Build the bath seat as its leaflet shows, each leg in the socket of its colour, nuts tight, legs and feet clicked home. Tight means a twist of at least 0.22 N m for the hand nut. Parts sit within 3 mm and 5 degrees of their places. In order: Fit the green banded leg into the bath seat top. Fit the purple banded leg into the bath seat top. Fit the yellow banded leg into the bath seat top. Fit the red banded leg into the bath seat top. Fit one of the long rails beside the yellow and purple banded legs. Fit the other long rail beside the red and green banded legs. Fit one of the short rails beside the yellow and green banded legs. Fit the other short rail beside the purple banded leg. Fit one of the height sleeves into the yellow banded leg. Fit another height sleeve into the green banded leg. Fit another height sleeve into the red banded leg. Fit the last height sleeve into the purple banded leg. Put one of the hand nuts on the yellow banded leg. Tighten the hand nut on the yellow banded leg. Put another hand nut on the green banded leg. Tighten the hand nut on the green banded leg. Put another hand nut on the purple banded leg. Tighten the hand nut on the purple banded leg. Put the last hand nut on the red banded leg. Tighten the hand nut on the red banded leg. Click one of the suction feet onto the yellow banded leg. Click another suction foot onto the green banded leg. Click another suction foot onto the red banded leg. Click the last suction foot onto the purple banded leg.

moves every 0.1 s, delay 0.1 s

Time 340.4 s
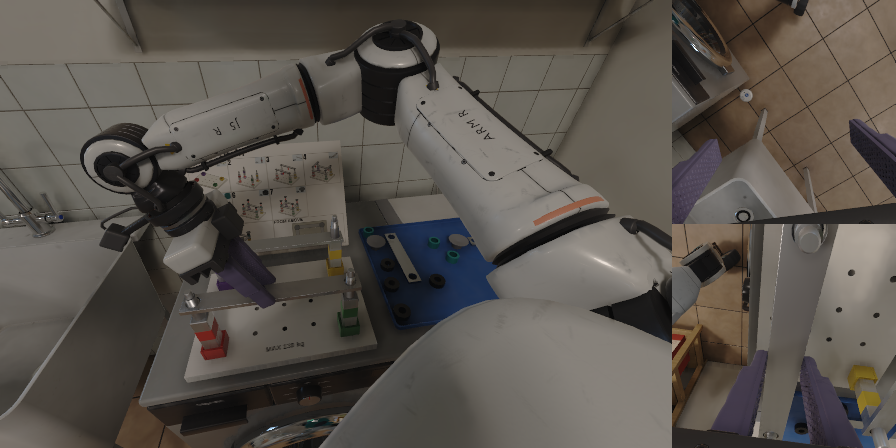C537 R474590321540591507482500598034e518511334 L401561243500600500473500404128e390515172 E454537

hold
hold
R500505500
R500510500
R500511500
R500509500e497501499
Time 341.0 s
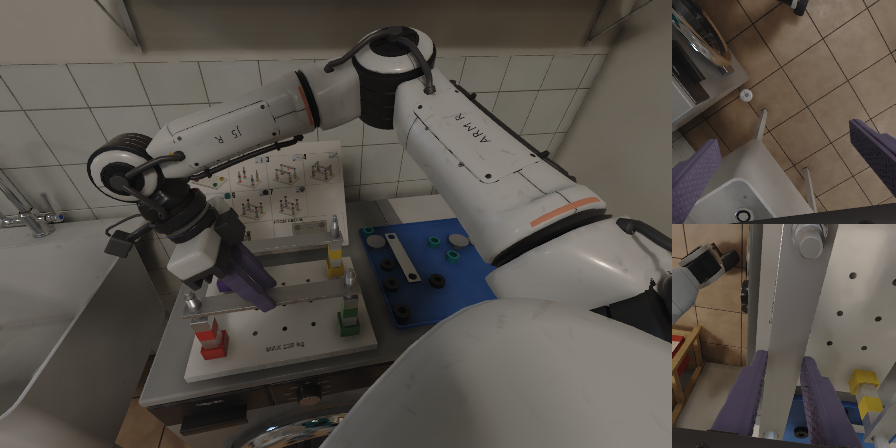C537 R474593321540591507482500598034e517512335 L401561243499600500473500404128e390515172 E454537

R500506500
R500503500
hold
hold
hold
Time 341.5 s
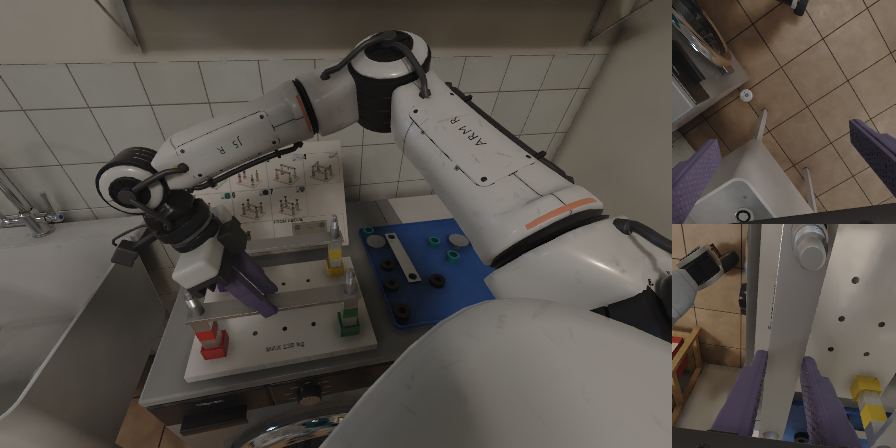C537 R474595321540591507482500598034e517512335 L401561243499600500473500404128e390515172 E454537

R500500500500500500510
R500500500500500500509
hold
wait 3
R500493500
R500481500
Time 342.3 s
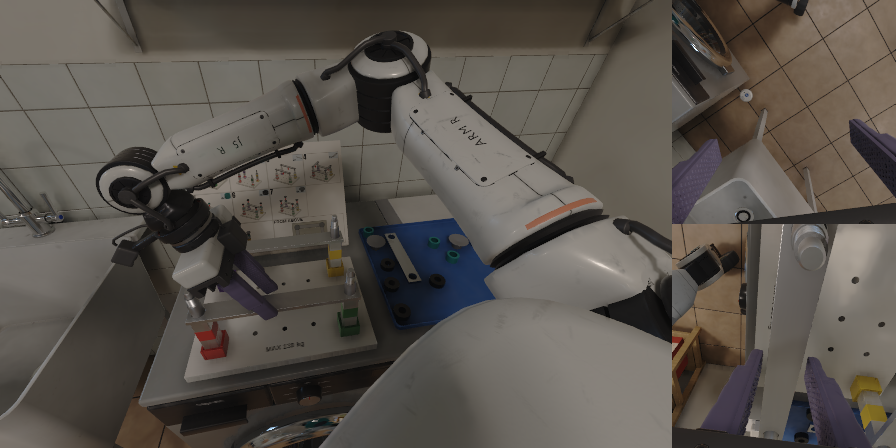C537 R474595321540591507482500598043e517512335 L401561243499600500473500404128e390515172 E454537

R500468500
R500458499
R508461507500503500500
R523476519500508501500
R534491528500513503500
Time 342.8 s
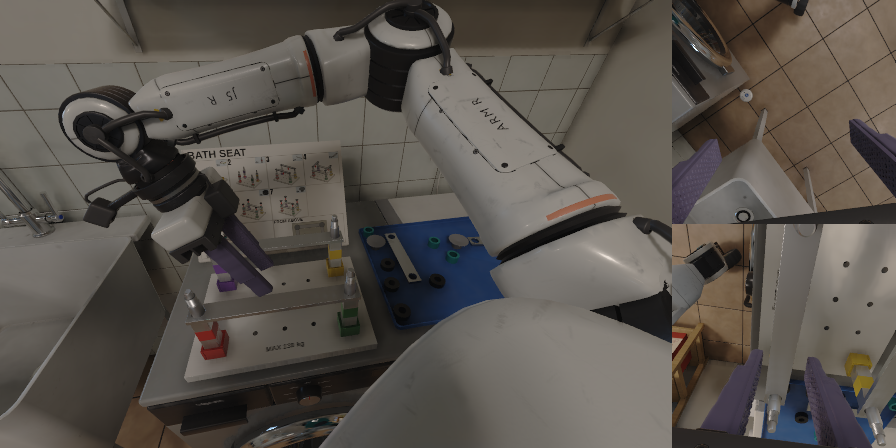C537 R477577323539592506486500599043e526505335 L401561243500600500473500404128e391515172 E454537

R537500532500516504500e548502512
R535505530500517504500
R531507527500517504500
R529508525501517504500
R528509524501518504500
